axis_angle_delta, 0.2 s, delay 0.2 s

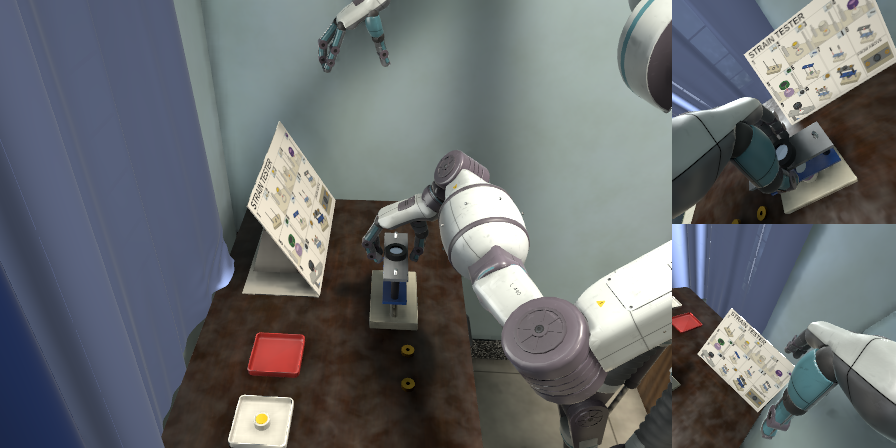R 529 -626 469, 0 0 -100, 100 0 0, 119, tips 21 -14 152, 30 130 154, 6 130 155. L 505 -275 153, 2 -1 -100, -97 25 -2, 59, tips 21 -18 153, 34 -97 155, 9 -98 155. Base. Camera 786 710 976, -12 -80 -59, -99 16 -2

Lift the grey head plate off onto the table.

right position: 0.0 0.0 0.0
left position: 0.0 0.0 0.0; rotation: -0.73 -0.55 -0.40 0.1; gripper: 4.7; thumb: 0.0 -0.5 0.0; index: 0.0 0.5 0.0; middle: 0.0 0.7 0.0
base: 0.0 0.0 0.0
